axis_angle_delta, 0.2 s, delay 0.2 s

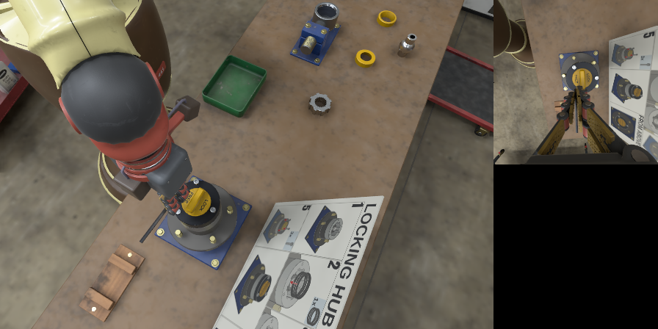R 460 -369 205, 0 -1 -100, 98 -18 0, 4. Camera 629 -487 726, -13 38 -91, 94 35 1

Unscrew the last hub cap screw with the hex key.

position: -0.5 -0.7 -0.5; rotation: 0.00 -0.02 -1.00 52.4; gripper: 0.0
